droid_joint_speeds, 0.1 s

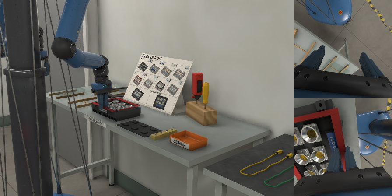R joints 1 -41 118 -3 -79 -60, 169 -228 54, -2 -5 -100, -86 51 -1, 16. L joints -3 -29 137 0 -108 2, 251 209 182, 0 0 -100, 0 100 0, 94. Torso joints 816. Base. Camera -1382 -1039 557, 91 34 -26, 35 -94 0

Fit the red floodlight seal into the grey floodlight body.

[0.00, -0.02, 0.01, 0.01, 0.03, 0.05, 0.67, 0.01, -0.01, 0.00, 0.00, 0.00, -0.01, 0.00, -0.001, 0.000, 0.000, 0.00]
